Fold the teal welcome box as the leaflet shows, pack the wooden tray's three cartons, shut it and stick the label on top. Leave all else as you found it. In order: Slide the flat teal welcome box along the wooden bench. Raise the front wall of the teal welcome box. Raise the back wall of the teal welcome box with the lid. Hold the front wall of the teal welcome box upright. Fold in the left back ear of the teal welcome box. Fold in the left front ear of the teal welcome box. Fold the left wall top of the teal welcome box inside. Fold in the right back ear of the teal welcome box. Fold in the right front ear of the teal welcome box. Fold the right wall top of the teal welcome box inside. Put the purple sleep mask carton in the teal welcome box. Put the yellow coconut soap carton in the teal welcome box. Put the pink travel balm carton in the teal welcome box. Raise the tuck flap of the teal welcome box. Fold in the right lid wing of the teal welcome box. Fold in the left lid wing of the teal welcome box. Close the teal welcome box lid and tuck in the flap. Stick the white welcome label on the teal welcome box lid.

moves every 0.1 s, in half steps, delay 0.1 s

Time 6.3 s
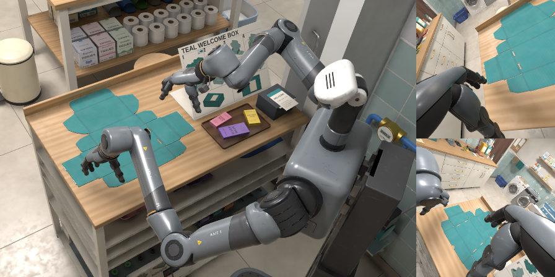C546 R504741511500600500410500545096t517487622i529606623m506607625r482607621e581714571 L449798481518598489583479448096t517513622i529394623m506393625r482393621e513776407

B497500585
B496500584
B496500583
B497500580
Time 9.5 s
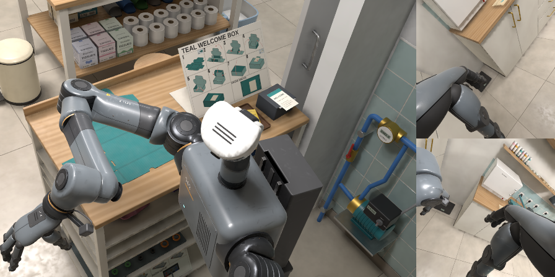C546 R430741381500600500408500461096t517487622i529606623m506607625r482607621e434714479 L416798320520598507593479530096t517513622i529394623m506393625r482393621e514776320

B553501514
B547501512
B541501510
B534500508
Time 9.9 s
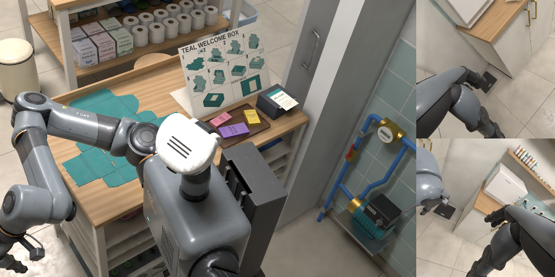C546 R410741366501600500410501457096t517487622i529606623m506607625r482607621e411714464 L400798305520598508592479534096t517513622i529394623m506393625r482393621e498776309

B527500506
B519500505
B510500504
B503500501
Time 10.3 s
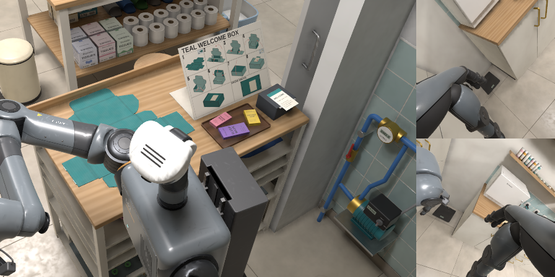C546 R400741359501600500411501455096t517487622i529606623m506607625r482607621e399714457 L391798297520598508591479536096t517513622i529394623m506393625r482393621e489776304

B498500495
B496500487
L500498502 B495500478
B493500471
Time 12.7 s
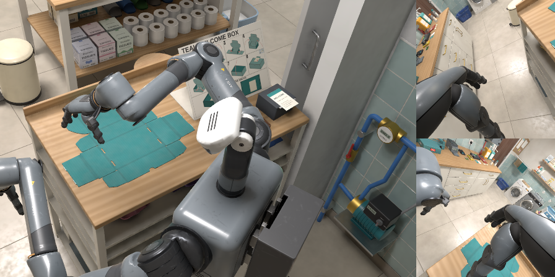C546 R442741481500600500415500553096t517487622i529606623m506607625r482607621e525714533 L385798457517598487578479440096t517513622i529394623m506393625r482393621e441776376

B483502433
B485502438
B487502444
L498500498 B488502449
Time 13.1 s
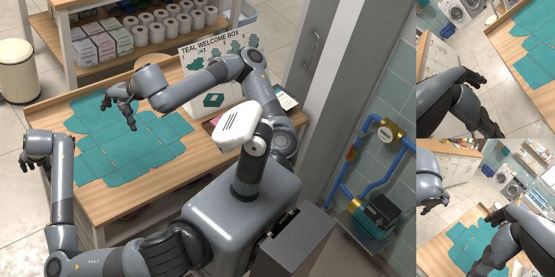C546 R465741496500600500428500569096t517487622i529606623m506607625r482607621e556714530 L404798485514598484564479426096t517513622i529394623m506393625r482393621e442775395

B489501455
R498500498 B491501461
B493501468
L498500498 B494501474
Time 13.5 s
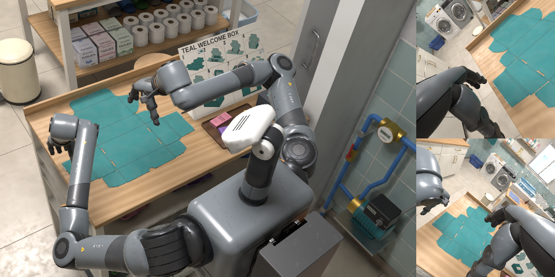C546 R481741504500600500438500578096t517487622i529606623m506607625r482607621e576714525 L419797501511598483553479418096t517513622i529394623m506393625r482393621e444775406

L496502499 B496501481
B498501489
R498500498 L498500498
R496500499 L498500498
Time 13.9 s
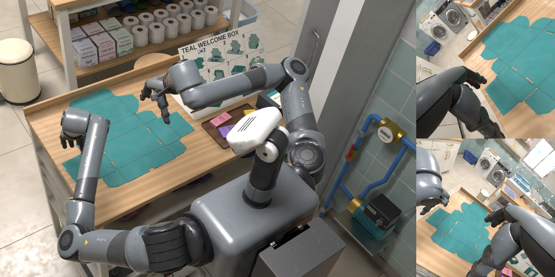C546 R488741506500600500442500582096t517487622i529606623m506607625r482607621e584714522 L425798506510598482548479415096t517513622i529394623m506393625r482393621e446776411

hold
hold
hold
B500500500
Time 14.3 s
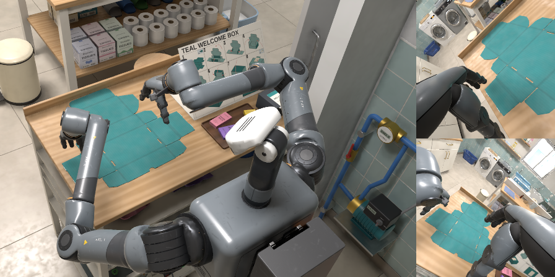C546 R487741506500600500443500582096t517487622i529606623m506607625r482607621e584714522 L425798506511598482548479415096t517513622i529394623m506393625r482393621e446776411

R495498507
R484494520498496502500e494514503
R472490538497494504500e491528505
R465490559497492504500e487536506
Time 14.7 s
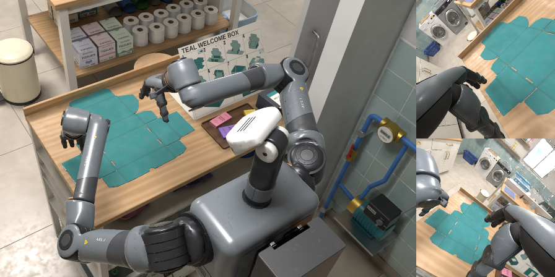C546 R486740508500600499442500581096t517487622i529606623m506607625r482607621e583715522 L425797506511598482548479415096t517513622i529394623m506393625r482393621e446775411

R461494579497490506500e482542504
R462502599497490506500e482554504
R469516621497492506500e480566502
R479534638497494504500e480574498
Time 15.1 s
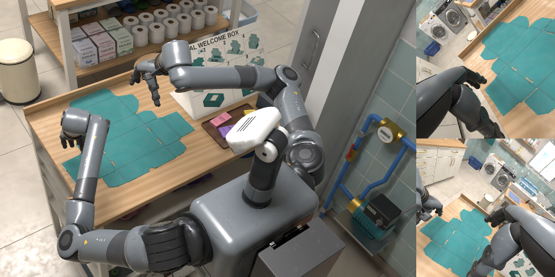C546 R477739524496600496436501577096t517487622i529606623m506607625r482607621e580724523 L425798506511598482548479415096t517513622i529394623m506393625r482393621e446776411

R496560652496496500500e483576496
R515588655498496496500e485580492
R535612651497498494500e488584487
R551634637497500490500e492578485
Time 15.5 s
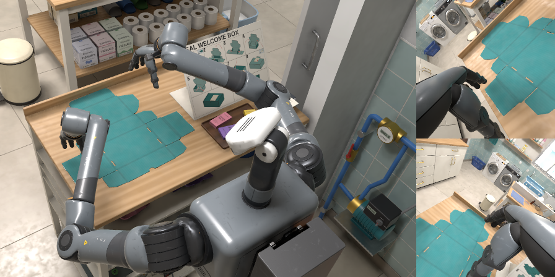C546 R476751554497600492433504574096t517487622i529606623m506607625r482607621e575740523 L425798506511598482548479415096t517513622i529394623m506393625r482393621e446776411

R565648617496500486500e496572482
R572648592496498484500e496566480
R571640568494498485500e500556480
R564620545494498487500e500544484
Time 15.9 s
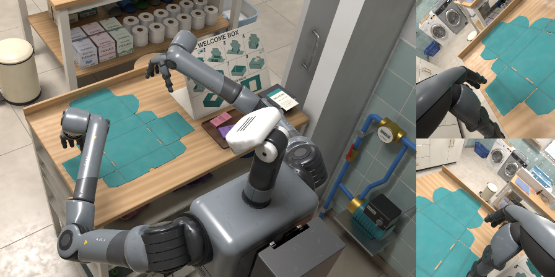C546 R488781580506599488433513573096t517487622i529606623m506607625r482607621e574755519 L425798507511598482548479415096t517513622i529394623m506393625r482393621e446776411

R550590526497498490500e502534486
R532554512499500492500e501520492
R515524504
hold
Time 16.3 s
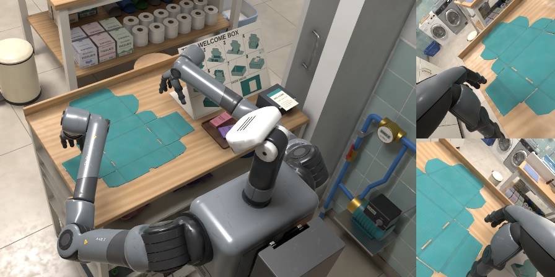C546 R499801587514598484434521572096t517487622i529606623m506607625r482607621e574762516 L425798507510598482548479415096t517513622i529394623m506393625r482393621e446775411

hold
hold
hold
R494542503 L491532525
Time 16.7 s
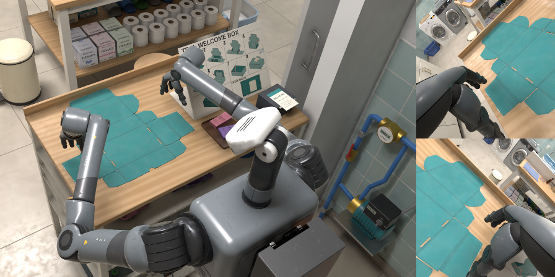C546 R500801587514598485434521572096t517487622i529606623m506607625r482607621e574762516 L425798506511598482548479415096t517513622i529394623m506393625r482393621e446776411

R489584507 L480566553500498500500
R485606510498498500500 L476582567
R485598510 L474582568500498502500
R491560505 L476582565500498502500
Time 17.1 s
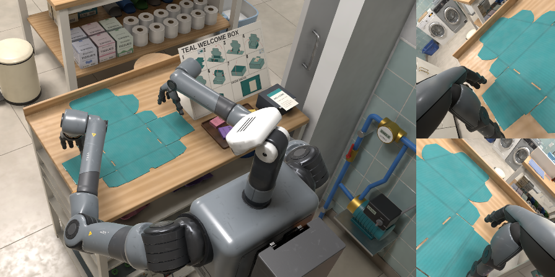C546 R497818588514598484433522571096t517487622i529606623m506607625r482607621e569764514 L421811517511598482549478416096t517513622i529394623m506393625r482393621e448775418

R498518500502500502500 L479574559500498502500
R502498498 L488544536502498502500
hold
hold
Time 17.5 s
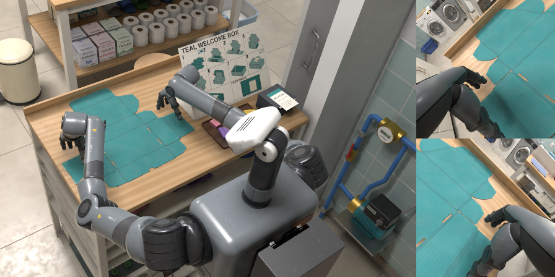C546 R497824588514598484433521571096t517487622i529606623m506607625r482607621e566765512 L417823527511598482550479416096t517513622i529394623m506393625r482393621e454771431

L498502498
hold
hold
R500522498 L504522500
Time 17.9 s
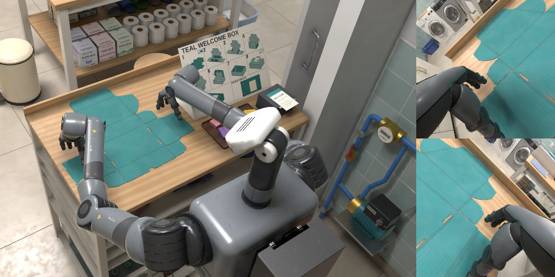C546 R496823588514598485433521571096t517487622i529606623m506607625r482607621e566765512 L417823527511598482550479416096t517513622i529394623m506393625r482393621e455771430

R501542496 L506542497
R500542496 L504540498
R500526500 L500524500
R500516500 L500518500
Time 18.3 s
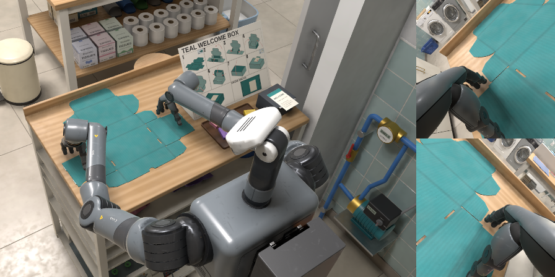C546 R497830588514598484433521571096t517487622i529606623m506607625r482607621e564766511 L418830527511598482550479416096t517513622i529394623m506393625r482393621e456773431

R500514498 L500516498
R500514498 L500516498
hold
hold
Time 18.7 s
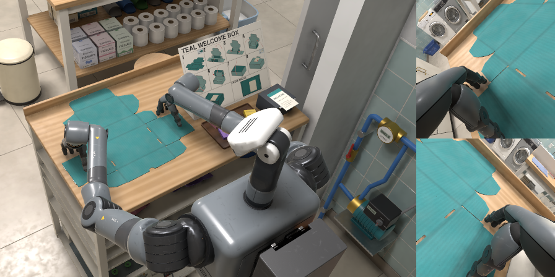C546 R497831588513598486433519572096t517487622i529606623m506607624r482607621e563766510 L418831527509598484551481416096t517513622i529394623m506394624r482393621e457773431

R501510496 L503510496
R505506489 L509506491m500498501
R506504485 L511502491
R508502481m500499501 L513500488
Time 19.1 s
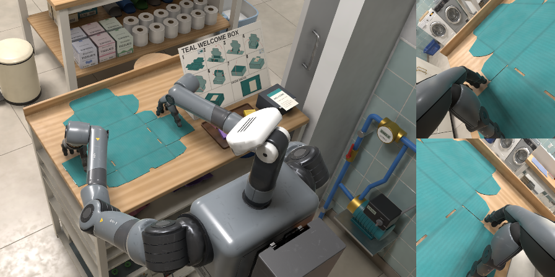C546 R497831587513598486433519572096t517487622i529606623m506608624r482607621e566768510 L418831526509598484551481416096t517513622i529394623m506391624r482393621e456774429

R514502470 L519500475m500503501
R521502459m500497501 L524502463
R524502451498502498500m500497501 L525502455m500503501
R524502449 L522502453m500504501
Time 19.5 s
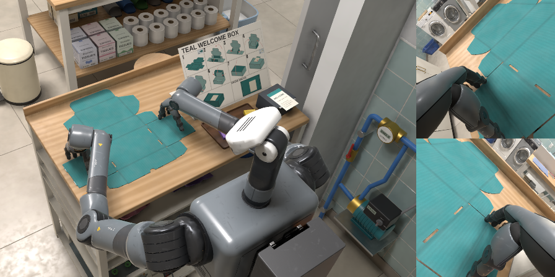C546 R500831580513598486433519572096t517487622i529606623m506609624r482607621e574774509 L422831521510598483551480416096t517513622i529394623m506391625r482393621e455778423

R524502451m500497501 L520502453
R524504451 L518502453e490516451
R524504451m500497501 L518502453m500503500
R524504451498502498500 L520502453
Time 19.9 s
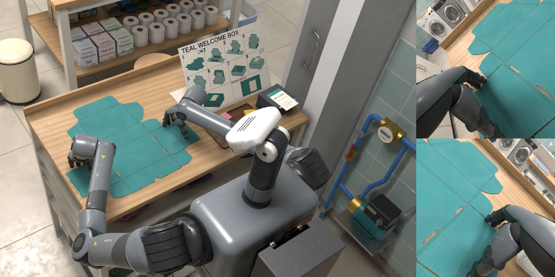C546 R504831570513598486434519572096t517487622i529606623m506608625r482607621e585781506 L427830511510598483550480416096t517513622i529394623m506393625r482393621e453784412

R524504451m500497500e542518485 L520502453
R524504451 L520502453
R524504451 L521502455m500501500
R526504450 L519502455500500498500
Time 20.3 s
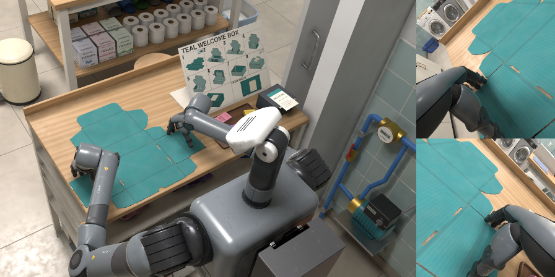C546 R509831560513598486434519573096t517487622i529606623m506606625r482607621e595786502 L431831501510598483550480416096t517513622i529394623m506394625r482393621e453787402

R524504451498502498500 L518502453
R524502451m500499500 L518500453m500501500
R524504451 L519500455m500500499
R524504451 L519500457m500499500
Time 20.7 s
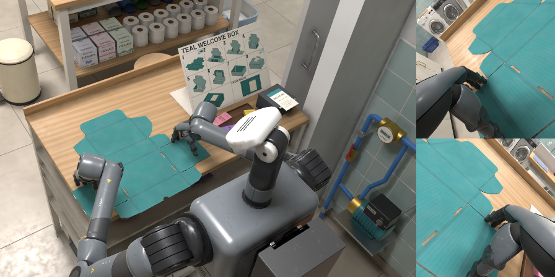C546 R514831550513598485435519574096t517487622i529606623m506606624r482607621e602790497 L436831492510598483550480416096t517513622i529394623m506394625r482393621e454790392

R524504451498502498500 L519500455
R524504451m500499501 L521500455
R524504449 L521502455
R522504453 L519502459
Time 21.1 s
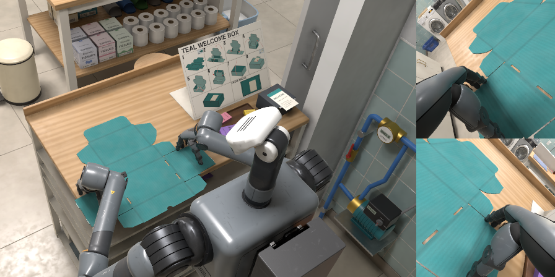C546 R518831541512598485436519574096t517487622i529607623m506607624r482607621e609792492 L439831483510598483550480416096t517513622i529394623m506393624r482393621e455791382

R514504470 L511500474
R507502489m500497501 L501498492
R502490514 L485490506
R501474528 L471476510
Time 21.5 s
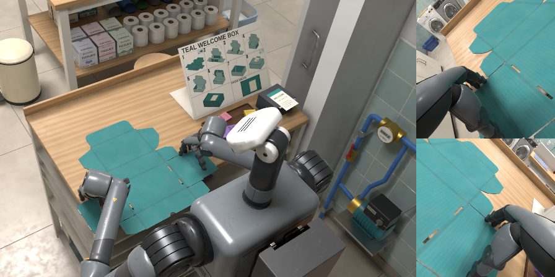C546 R521831535513598485436520574096t517487622i529606623m506607625r482607621e613793489 L442830478510598482550480416096t517513622i529394623m506393624r482393621e457792377

R503456522 L478460505
R505450505m500501499 L494452497
R506466497 L501464494
R504486498
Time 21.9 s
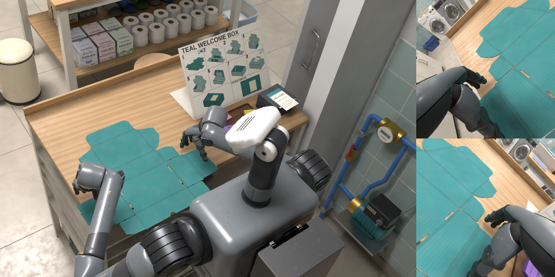C546 R522822538513598484436520574096t517487622i529606623m506606625r482607621e612791492 L438822478510598482550480416096t517513622i529394623m506393625r482393621e454790378

R500498500m500501500
L498502502
hold
hold
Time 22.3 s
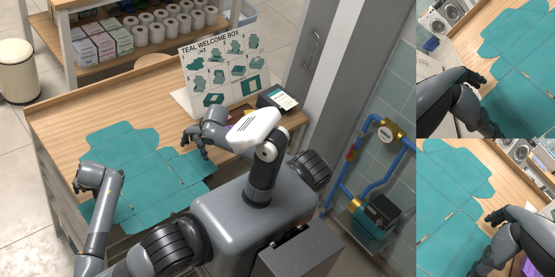C546 R522821538513598484436520574096t517487622i529606623m506607625r482607621e612791492 L438821478510598482550479416096t517513622i529394623m506393625r482393621e454789378

R493504461505490507500 L484490516506500487500
R484508421512480515500 L466482534511500474500
R476510406514476518500 L460480539512500468500
R471510409512478519500 L466480536514498468500
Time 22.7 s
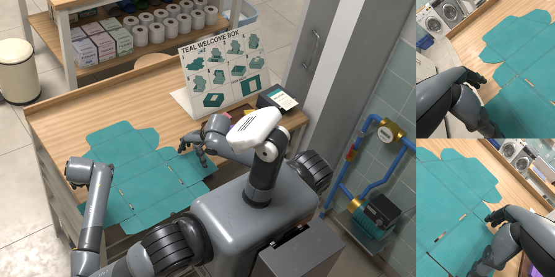C546 R520822528507599491428512569096t517487622i529606623m506607625r482607621e616793488 L434819483522597487547478415096t517513622i529394623m506393625r482393621e453789381

R463510412508480515500 L472484532514498468500
R457508415506484513500e503514473 L475486529512498468500
R451506415503488510500 L481488525512498468500
R445506416503490508500 L484490520512498468500
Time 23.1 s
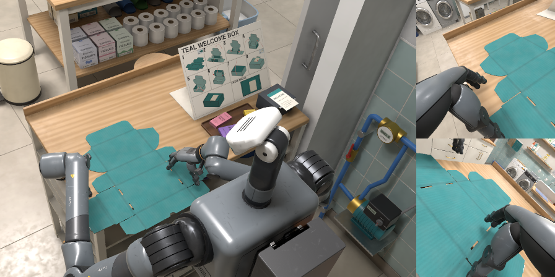C546 R512824510497600498419499559096t517487622i529606623m506607625r482607621e619796480 L429815490545589497543475413096t517513622i529394623m506393625r482393621e451788388

R440506421 L486492518512498468500
R436512425 L488492518510498469500
R444524440 L492494517510498469500
R458534457 L494496517510498469500
